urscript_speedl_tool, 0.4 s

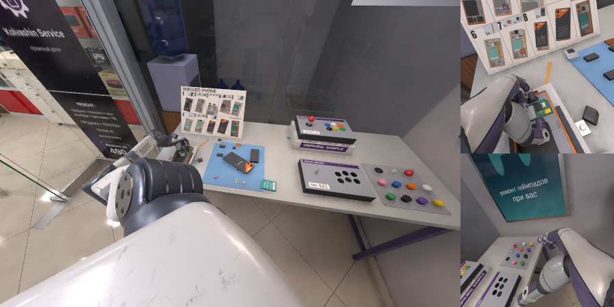R 475 255 65, 18 57 80, 98 -7 -18, 96, tips 15 -12 123, 21 106 124, 4 106 125, -13 107 122, -28 104 102. L -255 650 645, 40 91 -8, -18 -1 -98, 20, tips 17 -22 107, 17 -70 108, 6 -44 67, -10 -41 60, -21 -40 54. Base. Head 57 46. Camera 671, 0 72 69, 100 0 0

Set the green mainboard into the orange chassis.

speedl(in_tool([0.000, 0.000, 0.000, 0.00, 0.00, 0.00]), a=5) # right
rq_move(0) # right
set_thumb([0.000, 0.000, 0.000]) # right
set_index([0.000, 0.000, 0.000]) # right
set_middle([0.000, 0.000, 0.000]) # right
set_ring([0.000, 0.000, 0.000]) # right
set_little([0.000, 0.000, 0.000]) # right
speedl(in_tool([0.056, 0.017, -0.028, 0.07, -0.02, -0.16]), a=5) # left
rq_move(205) # left
set_thumb([0.001, -0.007, -0.001]) # left
set_index([0.001, 0.005, -0.001]) # left
set_middle([0.000, 0.001, 0.013]) # left
set_ring([0.000, 0.001, 0.010]) # left
set_little([-0.001, 0.001, 0.007]) # left
set_base([0.000, 0.000, 0.000])
set_head([0.00, 0.00])
